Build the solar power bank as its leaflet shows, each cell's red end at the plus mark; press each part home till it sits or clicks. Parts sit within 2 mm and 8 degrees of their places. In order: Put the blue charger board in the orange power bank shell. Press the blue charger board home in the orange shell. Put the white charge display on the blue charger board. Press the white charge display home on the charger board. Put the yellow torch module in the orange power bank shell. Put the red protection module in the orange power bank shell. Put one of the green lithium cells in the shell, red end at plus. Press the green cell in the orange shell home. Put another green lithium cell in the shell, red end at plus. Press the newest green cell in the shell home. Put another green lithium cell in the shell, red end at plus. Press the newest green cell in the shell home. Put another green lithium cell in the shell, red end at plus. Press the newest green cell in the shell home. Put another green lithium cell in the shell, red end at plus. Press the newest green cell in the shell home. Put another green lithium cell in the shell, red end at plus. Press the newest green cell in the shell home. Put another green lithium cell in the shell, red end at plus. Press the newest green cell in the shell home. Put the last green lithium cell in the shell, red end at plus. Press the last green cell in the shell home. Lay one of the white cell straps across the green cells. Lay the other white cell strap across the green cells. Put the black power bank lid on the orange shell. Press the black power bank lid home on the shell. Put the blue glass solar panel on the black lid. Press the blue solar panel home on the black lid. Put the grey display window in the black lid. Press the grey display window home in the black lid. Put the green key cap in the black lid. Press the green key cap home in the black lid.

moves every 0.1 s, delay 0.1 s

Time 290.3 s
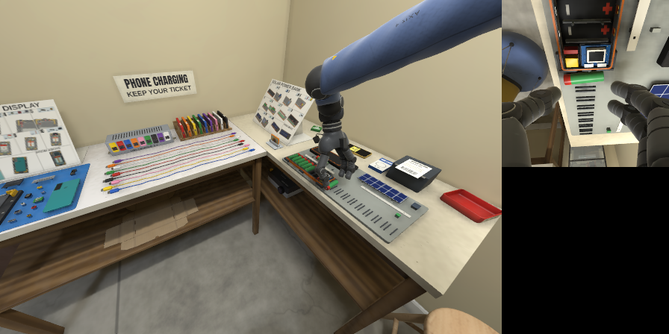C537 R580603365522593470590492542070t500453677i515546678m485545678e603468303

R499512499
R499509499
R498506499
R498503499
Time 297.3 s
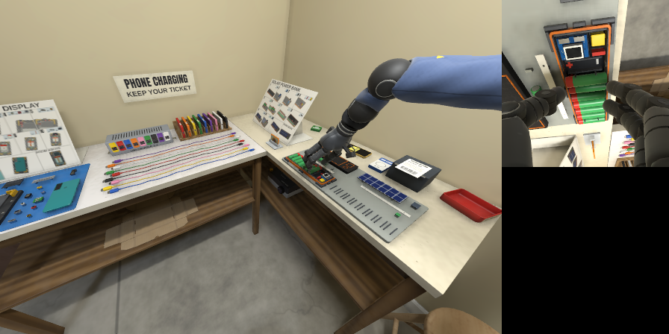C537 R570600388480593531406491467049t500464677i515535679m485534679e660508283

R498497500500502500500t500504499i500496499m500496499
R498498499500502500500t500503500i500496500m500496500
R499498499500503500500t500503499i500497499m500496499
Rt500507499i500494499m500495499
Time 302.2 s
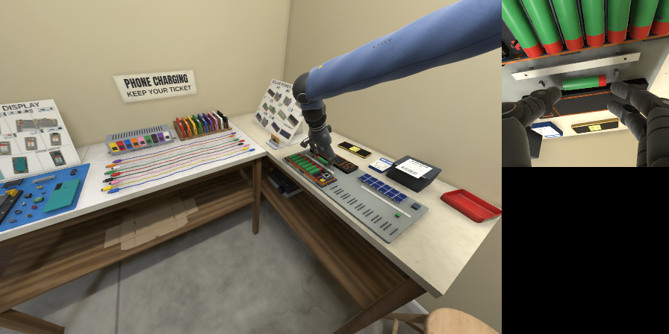C537 R586607408544587522471490595069t500453677i515546678m485545678e606482312

R499503499
R499502499
R499501499t500504500i500496500m500495500
Rt500505500i500495500
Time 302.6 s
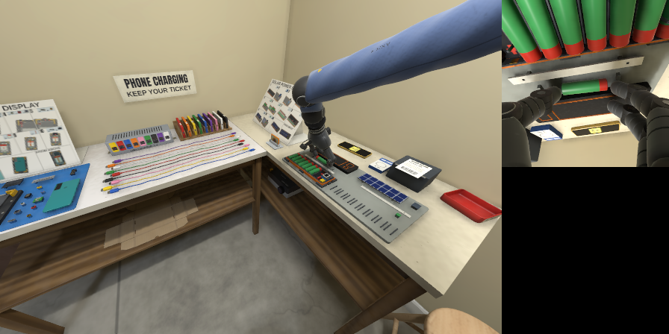C537 R586609408545587523471490595068t500454677i515545678m485544678e606483313

Rt500505500i500495500m500495500
Rt500505500i500495500m500495500
R499499500500499500500t500501500i500499500
Rt500504499i500497499m500497499
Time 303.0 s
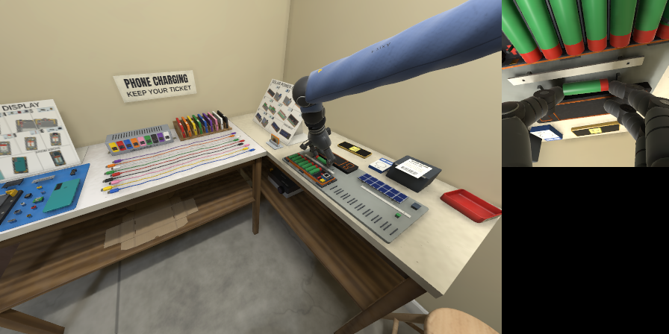C537 R586609408544587523470490595059t500458677i515542678m485538679e606483313

R499499499500500500500t500509498i500493499m500495499
Rt500513497i500490498m500493498
R498497500
R498487499t500512498i500487498m500494499
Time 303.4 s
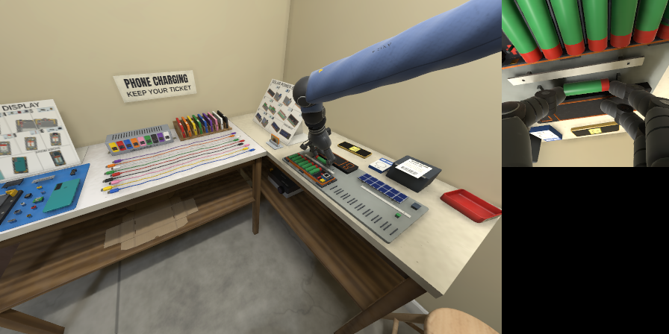C537 R585609408544587523470490595053t500461676i515542678m485532677e607483313

R498477499499498499500i500486498e497489493
R498475497492488497500i500485498m500497500e494485492
R496481495485477495500t500510498e490487495
R495487493479470494500t500509498i500487498e487488497
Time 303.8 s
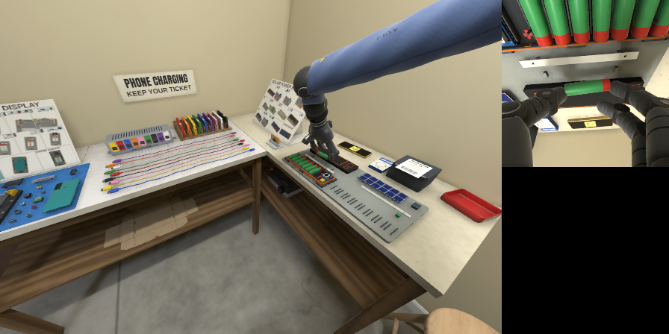C537 R585600407543588521455501589051t500462676i515543678m485528676e604477309

R495491492477466494500t500507499i500488499m500501501e485489499
R495492492477465495500t500506499i500489499m500503501e485490499
R495493491477464495500t500505499i500490499e484491499
R494495491476464496500t500504499m500503500e483492500
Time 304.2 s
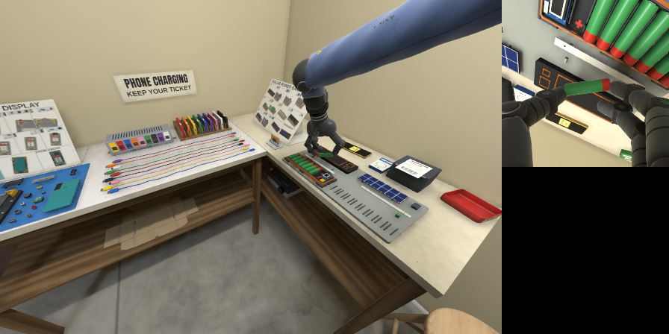C537 R583598403542590513419530551052t500462676i515543678m485530677e598471308

R495495491477464497500i500491499e483492501
R495497492477463498500t500505499i500488498m500501500e483493501
R495498491477463499500t500509499i500487498m500498500e482494501
R495497492478463500500t500511498i500485498m500496499e481494501
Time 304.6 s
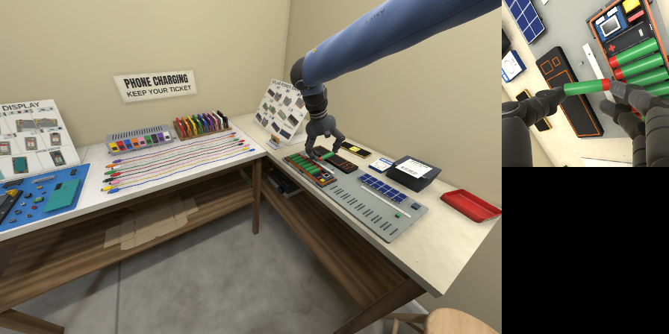C537 R581597400540592504409540491053t500461676i515543678m485531677e590467307

R495498492478463501500e480495502
R495498492478463501500i500487498e480496502
R495498493478463502500t500508498i500488498m500501500e478496502
R495498493479463503500t500506499i500489499m500502501e478496502
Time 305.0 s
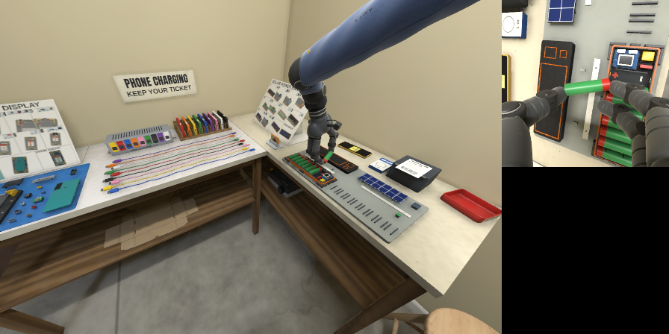C537 R580596396537593495429525434051t500462676i515543679m485528676e582464307

R495499492479462505500t500504500i500490499m500503501e477496502
R495499492479462505500i500491499m500503501
R495498492479463506500t500504499
R495499492480463507500m500502500
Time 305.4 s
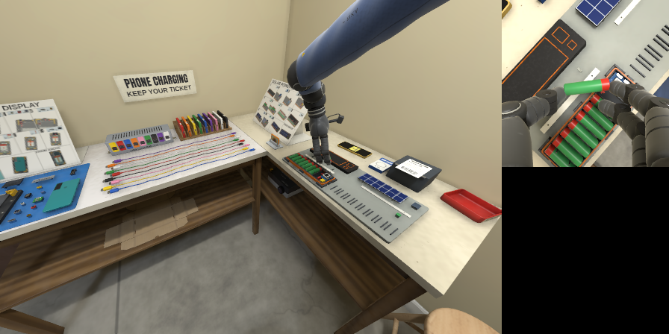C537 R578596393535593486474496404054t500461677i515543679m485531677e572461307

R496499493480463508500e487503505
R496498492481463509500t500506499i500490498m500500499e495507507
R495499492481463510500t500509499i500487498m500497500e497509508
R495499491481463510500t500511498i500486497m500495499e497510509
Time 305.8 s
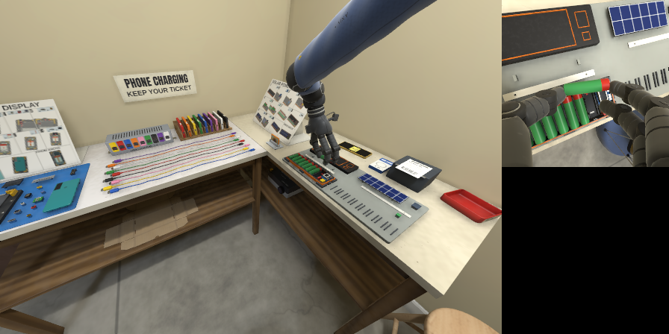C537 R577596390532592478529469410054t500461677i515542678m485532677e569462308

R495499492481463511500t500512497i500485497e496510510
R495500492481463512500t500510498i500488498m500498500e496511510
R495501491481463513500t500507498i500489498m500502500e495512511
R495501490481463514500t500505499i500490499m500504501e496512511
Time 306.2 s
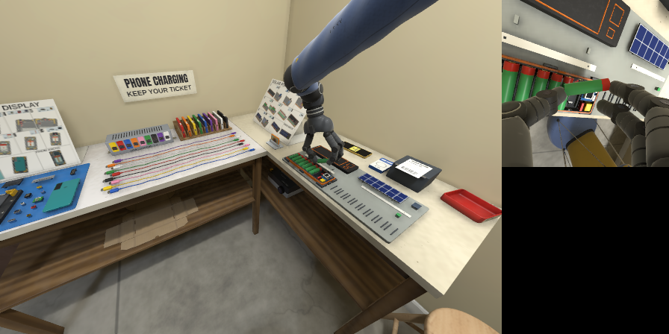C537 R575597386530591470575458449051t500462677i515543678m485528677e568465311

R495501491482464514500t500503500i500491499m500504501e495512511
R494503491483465515500t500504500e495512511
R495505492483467515500t500507499i500488498m500499500e495515512
R496506493485471514500t500509498e496516513
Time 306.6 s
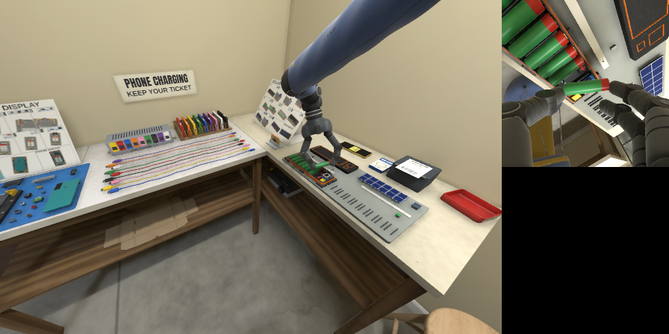C537 R573598383527588462596472503054t500460677i515542678m485532678e567468314

R497507495488476512500e497515512
R497505497491482509500t500508499i500490499e497513511
R498504498494487506500t500506499i500491499m500501500e497512509
R499502499497493503500e497508506
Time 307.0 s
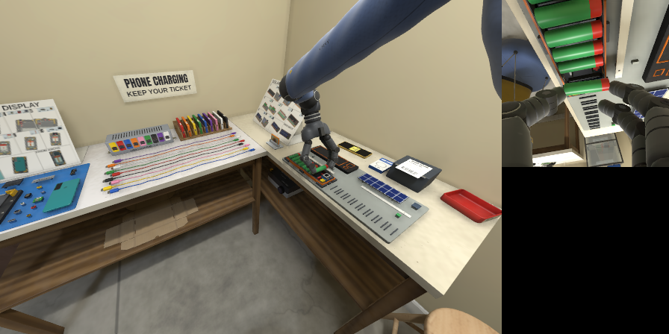C537 R572601381526587458594488533053t500461677i515543679m485530677e567472317

Rt500505499
Ri500491499m500501500
hold
Rt500506499i500490498
R498501499500500499500i500489498m500499500
R498504499t500507499
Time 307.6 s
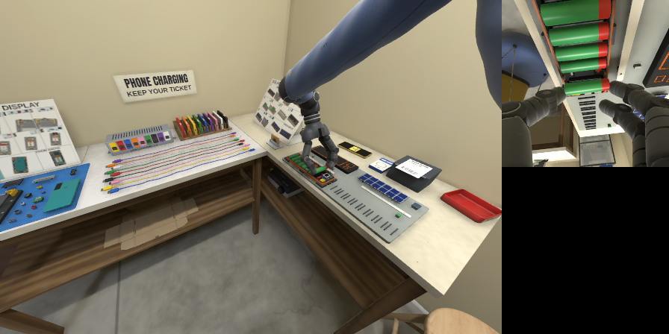C537 R572602381526587457593489535054t500461677i515542679m485532677e567473317

R498506499501499498500i500489498
R498507499i500490499
R498506499
R499504499t500506499i500491499m500501500
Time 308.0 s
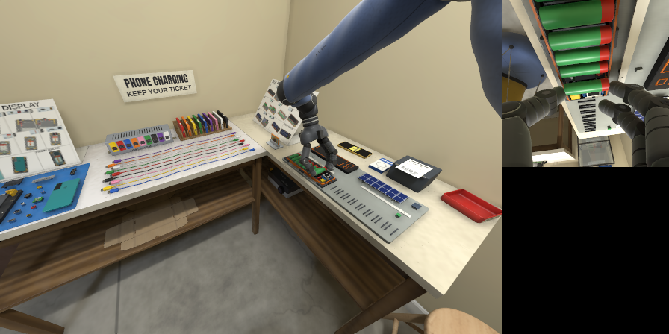C537 R572605381528586458592487536053t500461677i515542679m485531677e567474318

R499502499
R499501499t500504499i500493499
Rt500501500i500498500
Rt500499500i500501500
